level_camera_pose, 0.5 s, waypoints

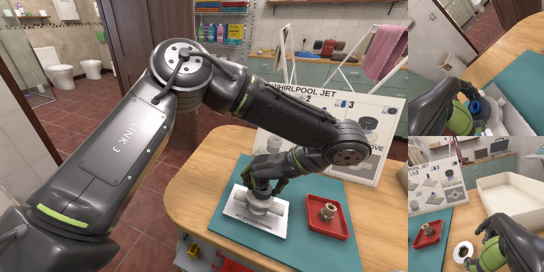R 447 400 88, -46 67 58, 78 -1 63, 32, tips 15 14 124, 15 79 125, 7 43 74, -10 40 66, -21 39 59. L 154 377 314, 0 100 0, 86 0 -51, 42, tips 15 -18 124, 24 -75 126, 6 -75 126, -10 -43 56, -22 -42 51. Base. Camera 488, 0 56 83, 100 0 0
R612600272454567558578499563032t500500500i500500500m500500500r500500500l500500500 L538594329500600500586500449042t500500500i500500500m500500500r500500500l500500500 B500500500

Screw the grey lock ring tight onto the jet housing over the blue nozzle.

Rt500499500 L539594329500600500586500449028t503462487i498520494m500519493l501502501
